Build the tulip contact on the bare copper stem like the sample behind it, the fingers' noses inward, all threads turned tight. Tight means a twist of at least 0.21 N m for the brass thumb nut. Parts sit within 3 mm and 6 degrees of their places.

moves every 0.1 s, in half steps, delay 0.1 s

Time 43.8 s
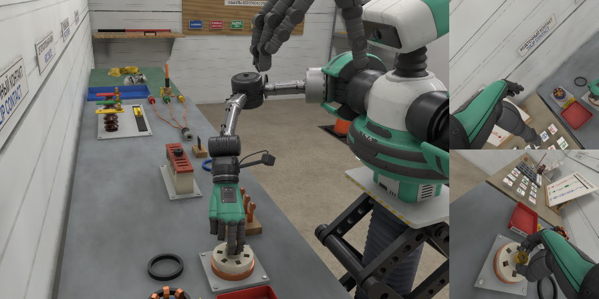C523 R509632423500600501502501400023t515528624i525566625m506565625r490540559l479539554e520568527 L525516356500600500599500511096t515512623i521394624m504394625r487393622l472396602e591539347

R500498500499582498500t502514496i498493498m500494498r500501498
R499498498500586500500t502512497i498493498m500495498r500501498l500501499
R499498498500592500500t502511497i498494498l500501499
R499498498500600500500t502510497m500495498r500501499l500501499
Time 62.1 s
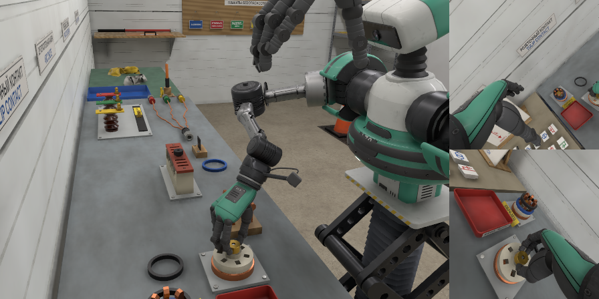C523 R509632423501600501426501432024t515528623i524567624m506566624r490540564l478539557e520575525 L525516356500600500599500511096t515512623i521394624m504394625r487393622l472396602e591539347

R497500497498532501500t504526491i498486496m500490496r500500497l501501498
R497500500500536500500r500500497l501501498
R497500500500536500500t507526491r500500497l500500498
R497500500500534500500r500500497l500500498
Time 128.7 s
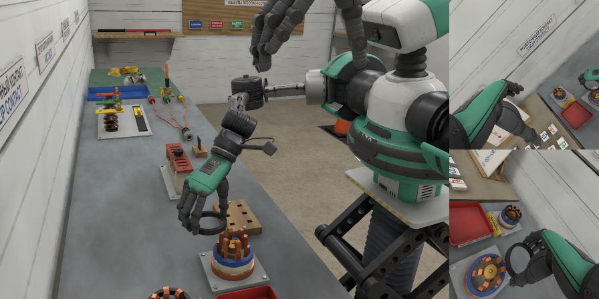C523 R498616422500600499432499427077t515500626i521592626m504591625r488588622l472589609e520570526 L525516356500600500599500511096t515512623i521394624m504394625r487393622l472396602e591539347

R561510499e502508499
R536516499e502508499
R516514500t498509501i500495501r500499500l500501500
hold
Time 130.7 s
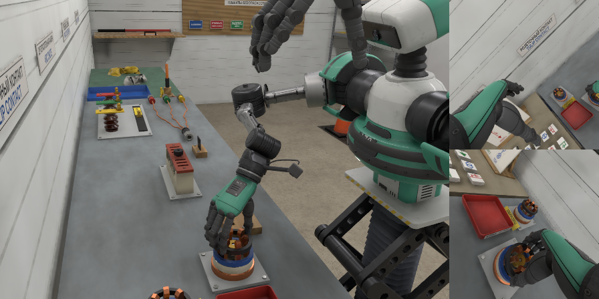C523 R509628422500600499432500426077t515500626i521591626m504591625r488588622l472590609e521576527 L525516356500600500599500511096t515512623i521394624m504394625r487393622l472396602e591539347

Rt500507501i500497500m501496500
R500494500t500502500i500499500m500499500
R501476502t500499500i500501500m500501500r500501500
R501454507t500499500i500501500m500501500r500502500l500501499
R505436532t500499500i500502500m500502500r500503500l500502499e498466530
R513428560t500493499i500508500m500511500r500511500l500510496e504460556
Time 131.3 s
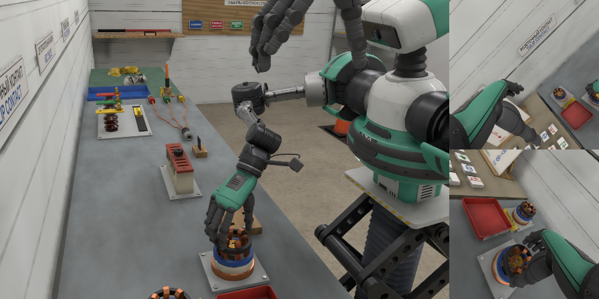C523 R509623423500600499432500427079t515499626i521592626m504592625r488589622l472590609e521575527 L525516356500600500599500511096t515512623i521394624m504394625r487393622l472396602e591539347

R516426583t500491498i500509499m500514500r500517500l500514494e515462578
R518432594t500492498i500507499
R518438594i500506499
R517444584503500500500
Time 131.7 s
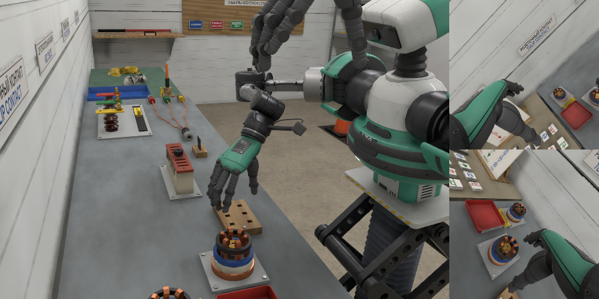C523 R512608439500600499432499427096t515490624i521602625m504605626r488605622l472603603e524567543 L525516356500600500599500511096t515512623i521394624m504394625r487393622l472396602e591539347

R512456562t500499500
R507472541
R504486520
hold
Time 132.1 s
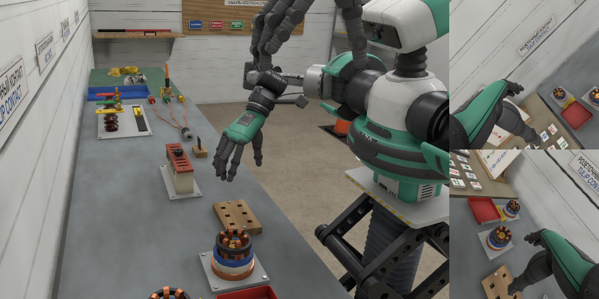C523 R515598453499600500432499427096t515488623i521605625m504606625r488606622l472604602e530563556 L525516356500600500599500511096t515512623i521394624m504394625r487393622l472396602e591539347

hold
R500500500
hold
hold
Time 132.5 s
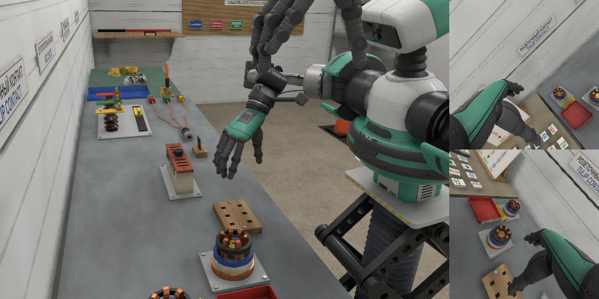C523 R515598453500600500432500427096t515488623i521605625m504606625r488606622l472604602e531562556 L525516356500600500599500511096t515512623i521394624m504394625r487393622l472396602e591539347

hold
hold
hold
hold
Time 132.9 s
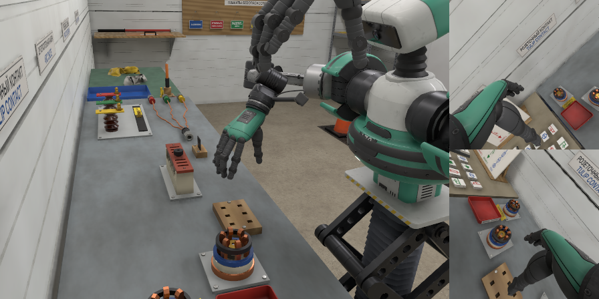C523 R515598453500600500432500427096t515488623i521605625m504606625r488606622l472604602e531562556 L525516356500600500599500511096t515512623i521394624m504394625r487393622l472396602e591539347

hold
hold
hold
hold
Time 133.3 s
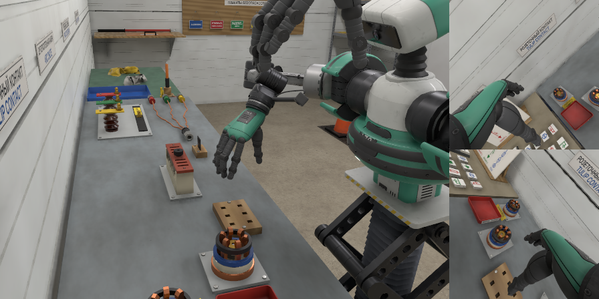C523 R515598453500600500432500427096t515488623i521605625m504606625r488606622l472604602e531562556 L525516356500600500599500511096t515512623i521394624m504394625r487393622l472396602e591539347

done
